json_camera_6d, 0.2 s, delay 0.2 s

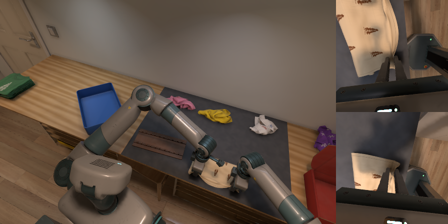R 321 371 894, -3 67 74, -39 67 -63, 16. L 146 313 940, -5 67 74, -40 67 -63, 16. Base. Camera 1820, 3 -67 -74
{"right": {"position": [0.321, 0.371, 0.894], "rotation": [0.919, 0.310, -0.242, -0.392, 0.673, -0.627], "gripper": 0.016}, "left": {"position": [0.146, 0.313, 0.940], "rotation": [0.917, 0.322, -0.235, -0.396, 0.670, -0.628], "gripper": 0.016}, "base": [0.000, 0.000, 0.000]}

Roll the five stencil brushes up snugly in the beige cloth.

{"right": {"position": [0.320, 0.369, 0.886], "rotation": [0.919, 0.312, -0.240, -0.392, 0.672, -0.628], "gripper": 0.016}, "left": {"position": [0.145, 0.311, 0.932], "rotation": [0.917, 0.318, -0.239, -0.396, 0.673, -0.625], "gripper": 0.016}, "base": [0.000, 0.000, 0.000]}
